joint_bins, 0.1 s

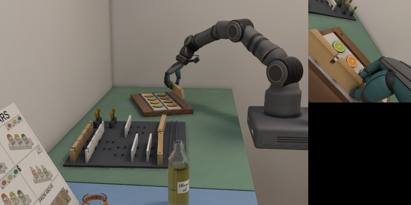R joints 47 52 -3 60 39 62 -86, 492 -349 929, -6 -2 -100, 93 35 -6, 7, tips 12 30 104, 17 49 105, 3 50 105. Torso joints 551. Base. Camera 357 1613 1370, 11 -96 -25, -99 -11 -1

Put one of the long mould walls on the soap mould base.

128 129 128 128 128 128 128 0 128 128 128 128 128 128 128 128 128 128 128 128 128
